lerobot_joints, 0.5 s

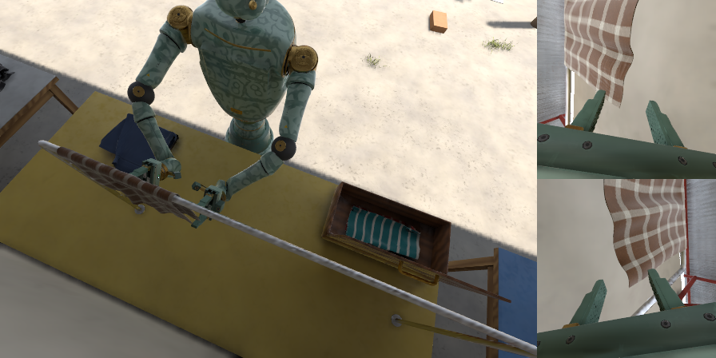R joints 78 14 -113 60 -24 -107 84, 680 -123 312, 73 0 69, -69 -1 73, 60. L joints 74 13 -104 55 -36 -100 80, 688 120 310, 72 0 69, 69 1 -72, 59. Torso joints 350. Base. Camera 810 356 1073, -39 -9 -92, -36 93 6
{"right_j1.pos": 78.5, "right_j2.pos": 14.3, "right_j3.pos": -113.2, "right_j4.pos": 60.3, "right_j5.pos": -24.4, "right_j6.pos": -107.2, "right_j7.pos": 84.1, "right_grip.pos": 55, "left_j1.pos": 73.7, "left_j2.pos": 13.4, "left_j3.pos": -103.6, "left_j4.pos": 55.4, "left_j5.pos": -36.0, "left_j6.pos": -99.9, "left_j7.pos": 79.8, "left_grip.pos": 54, "t1.pos": 350.1, "forward.pos": 0.0, "left.pos": 0.0, "turn_left.pos": 0.0}

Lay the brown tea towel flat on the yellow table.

{"right_j1.pos": 78.4, "right_j2.pos": 12.7, "right_j3.pos": -113.0, "right_j4.pos": 56.2, "right_j5.pos": -25.5, "right_j6.pos": -106.4, "right_j7.pos": 85.9, "right_grip.pos": 55, "left_j1.pos": 74.0, "left_j2.pos": 11.7, "left_j3.pos": -103.4, "left_j4.pos": 51.3, "left_j5.pos": -37.0, "left_j6.pos": -99.2, "left_j7.pos": 81.6, "left_grip.pos": 54, "t1.pos": 350.1, "forward.pos": 0.0, "left.pos": 0.0, "turn_left.pos": 0.0}
